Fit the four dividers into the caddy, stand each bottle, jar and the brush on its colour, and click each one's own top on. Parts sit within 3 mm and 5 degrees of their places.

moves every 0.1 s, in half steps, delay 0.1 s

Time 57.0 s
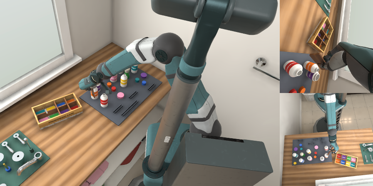C549 R452716442509584554404521483002t515535625i523551626m507554625e530603387

R379500440500474494500
R379502440500476494500
R380502442500478494500
R382502443502478493500
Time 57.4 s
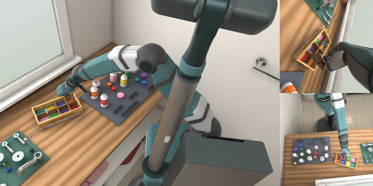C549 R428716431503583555409526467002t515535625i523551626m507554625e518612384

R386508445502478493500
R394520448502482496500
R417536457500486497500
R442546470501490499500
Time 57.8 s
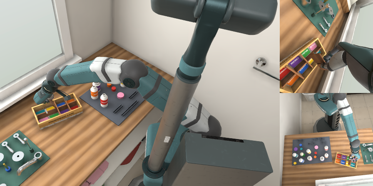C549 R405719420500583556416530455002t515535625i523551626m507554625e505627382

R468542483
R488530492501498501500
R497516497
hold
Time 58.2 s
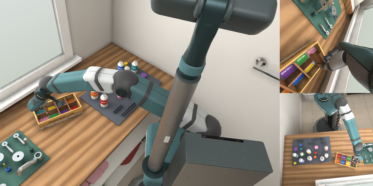C549 R399727418499583556418531452002t515535625i523551626m507554625e499638381

R500502500
hold
R501500501500500500500
hold
hold
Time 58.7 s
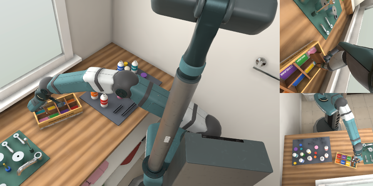C549 R399727418498583556418531452002t515535625i523551626m507554625e499639381

R500504497498506507500
R500510497497510511500
R500512497497512514500
R500510497495510513500
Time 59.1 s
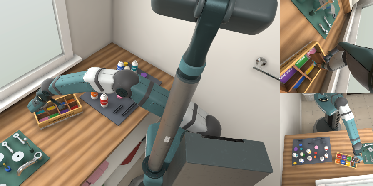C549 R399729417497583555415526455002t515535625i523551626m507554625e500638380

R500514497497508508500
R500516500
R500514503
R498506504501500501500
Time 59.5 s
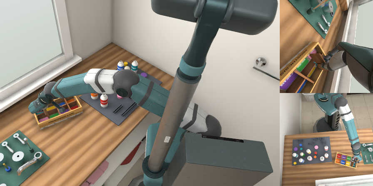C549 R399732417495584554411521459002t515535625i523551626m507554625e500638380

R501504501503500509500
R507506499504500513500
R507504499504500510500
R504504499501500504500
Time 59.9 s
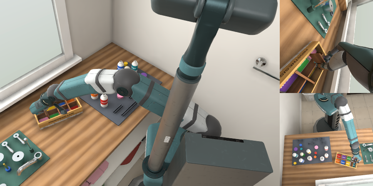C549 R399733417490583555410517459002t515535625i523551626m507554625e500637381

hold
hold
hold
R503498500t500503499
